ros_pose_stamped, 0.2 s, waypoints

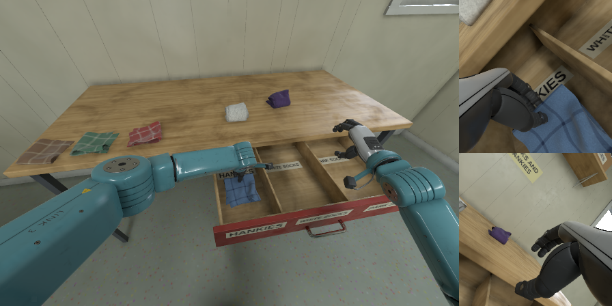R 609 -348 882, 71 0 -70, 70 0 71, 59, tips 15 10 124, 21 84 125, 4 84 125. L 611 -39 688, -13 -3 -99, -98 -17 13, 6, tips 15 -37 124, 21 -58 125, 4 -57 125. Base. Head 0 45. Camera 210 0 1228, 71 0 -71, 0 -100 0
right_pose: {position: {x: 0.6087, y: -0.3481, z: 0.8819}, orientation: {x: 0.652, y: 0.653, z: 0.272, w: 0.273}}
right_gripper: {position: 0.0594}
right_thumb: {thumb_x: 0.0148, thumb_y: 0.0097, thumb_z: 0.1244}
right_index: {index_x: 0.0213, index_y: 0.0843, index_z: 0.1254}
right_middle: {middle_x: 0.0039, middle_y: 0.0839, middle_z: 0.1250}
left_pose: {position: {x: 0.6109, y: -0.0389, z: 0.6878}, orientation: {x: 0.764, y: -0.642, z: -0.040, w: 0.050}}
left_gripper: {position: 0.0058}
left_thumb: {thumb_x: 0.0151, thumb_y: -0.0368, thumb_z: 0.1245}
left_index: {index_x: 0.0214, index_y: -0.0582, index_z: 0.1255}
left_middle: {middle_x: 0.0037, middle_y: -0.0570, middle_z: 0.1249}
base: {forward: 0.0000, left: 0.0000, turn_left: 0.000}
head: {pan: -0.001, tilt: 0.784}

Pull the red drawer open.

right_pose: {position: {x: 0.6087, y: -0.3483, z: 0.8817}, orientation: {x: 0.652, y: 0.653, z: 0.272, w: 0.273}}
right_gripper: {position: 0.0599}
right_thumb: {thumb_x: 0.0149, thumb_y: 0.0094, thumb_z: 0.1243}
right_index: {index_x: 0.0213, index_y: 0.0845, index_z: 0.1254}
right_middle: {middle_x: 0.0040, middle_y: 0.0849, middle_z: 0.1250}
left_pose: {position: {x: 0.6121, y: -0.0389, z: 0.6878}, orientation: {x: 0.764, y: -0.642, z: -0.042, w: 0.050}}
left_gripper: {position: 0.0156}
left_thumb: {thumb_x: 0.0155, thumb_y: -0.0323, thumb_z: 0.1240}
left_index: {index_x: 0.0220, index_y: -0.0622, index_z: 0.1249}
left_middle: {middle_x: 0.0037, middle_y: -0.0623, middle_z: 0.1250}
base: {forward: 0.0001, left: 0.0003, turn_left: 0.000}
